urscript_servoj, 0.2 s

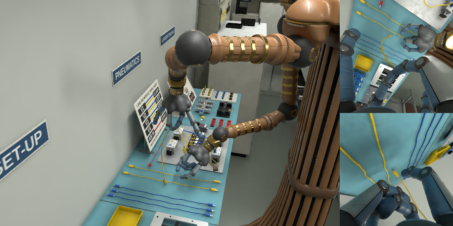R joints 1 -12 -36 96 -9 -38 2, 519 146 76, 61 42 -68, 56 38 74, 0, tips 0 27 137, 29 0 179, 0 -22 95, -30 0 179. L joints 46 98 -117 122 -97 63 -31, 545 190 355, -1 0 -100, -29 -96 0, 0, tips 0 7 164, 116 0 177, 0 -8 163, -127 0 172. Torso joints 655. Base. Camera 252 1447 1071, 22 -87 -44, -97 -26 2
servoj([0.0126, -0.2179, -0.6362, 1.6742, -0.1569, -0.6676, 0.0386]) # right
rq_move(255) # right
set_thumb([0.000, 0.027, 0.137]) # right
set_index([0.029, 0.000, 0.179]) # right
set_middle([0.000, -0.022, 0.095]) # right
set_ring([-0.030, 0.000, 0.179]) # right
servoj([0.7983, 1.7190, -2.0349, 2.1355, -1.6925, 1.1008, -0.5345]) # left
rq_move(255) # left
set_thumb([0.000, 0.007, 0.164]) # left
set_index([0.116, 0.000, 0.177]) # left
set_middle([0.000, -0.008, 0.163]) # left
set_ring([-0.127, 0.000, 0.172]) # left
set_torso([0.655])
set_base([0.000, 0.000, 0.0000])

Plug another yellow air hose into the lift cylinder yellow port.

servoj([0.0156, -0.1282, -0.6623, 1.5833, -0.1252, -0.6711, 0.0808]) # right
set_thumb([0.000, 0.037, 0.119]) # right
set_middle([0.000, -0.022, 0.103]) # right
servoj([0.7813, 1.7178, -2.0249, 2.1045, -1.6720, 1.1059, -0.5530]) # left
set_thumb([0.000, -0.014, 0.143]) # left
set_index([0.115, 0.000, 0.177]) # left
set_middle([0.000, 0.022, 0.132]) # left
set_ring([-0.129, 0.000, 0.171]) # left
set_base([0.000, 0.000, -0.0001])
